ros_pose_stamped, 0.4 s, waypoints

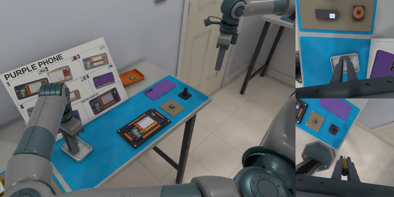R 460 -286 1000, 0 0 -100, 36 -93 0, 14. L 623 382 870, 0 0 -100, 99 17 0, 12. Base. Camera 83 537 1545, 53 -53 -66, -70 -71 0
right_pose: {position: {x: 0.4604, y: -0.2858, z: 0.9999}, orientation: {x: 0.983, y: 0.186, z: 0.000, w: 0.002}}
right_gripper: {position: 0.0141}
left_pose: {position: {x: 0.6232, y: 0.3823, z: 0.8696}, orientation: {x: 0.645, y: 0.764, z: 0.000, w: 0.000}}
left_gripper: {position: 0.0125}
base: {forward: 0.0000, left: 0.0000, turn_left: 0.000}

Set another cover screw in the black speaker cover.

right_pose: {position: {x: 0.4603, y: -0.2857, z: 1.0001}, orientation: {x: 0.983, y: 0.186, z: 0.000, w: 0.001}}
right_gripper: {position: 0.0001}
left_pose: {position: {x: 0.6235, y: 0.3816, z: 0.8686}, orientation: {x: 0.645, y: 0.764, z: 0.000, w: 0.001}}
left_gripper: {position: 0.0095}
base: {forward: 0.0000, left: -0.0001, turn_left: 0.000}
